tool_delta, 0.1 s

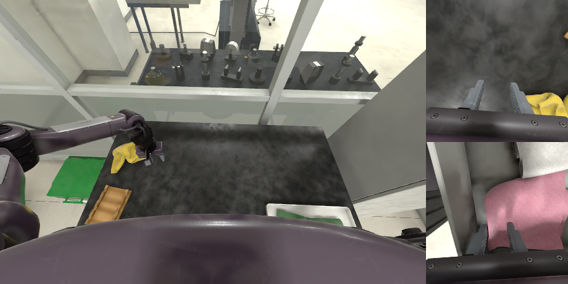R 264 915 -258, 0 100 0, 100 0 -4, 34. L -274 714 345, 0 100 -1, -98 0 -18, 46. Base. Head 0 58. Camera 1621, 0 85 53, 100 0 0

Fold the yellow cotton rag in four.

R501502470 L500500500 B500500500
